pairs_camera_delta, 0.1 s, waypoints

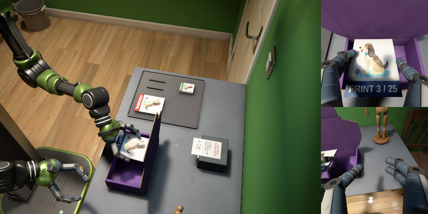R -264 266 906, 80 52 29, -29 77 -57, 48, tips 0 -33 145, 12 32 147, -12 32 147. L -112 151 1072, 63 56 53, -28 81 -52, 92, tips 0 56 145, 12 -48 147, -12 -59 146. Base. Camera 1062, 0 -60 -80

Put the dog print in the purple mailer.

R: position x=+0 y=+0 z=+0 grip=+1 thumb thumb_x=+0 thumb_y=-1 thumb_z=+0 index index_x=+0 index_y=+0 index_z=+0 middle middle_x=+0 middle_y=+0 middle_z=+0 | L: position x=-5 y=+19 z=-14 rotation rx=-0.2 ry=-0.1 rz=+0.4 grip=-13 thumb thumb_x=+0 thumb_y=-6 thumb_z=+0 index index_x=+0 index_y=+0 index_z=+0 middle middle_x=+0 middle_y=+11 middle_z=+1 | base forward=+0 left=+0 turn_left=+0.0
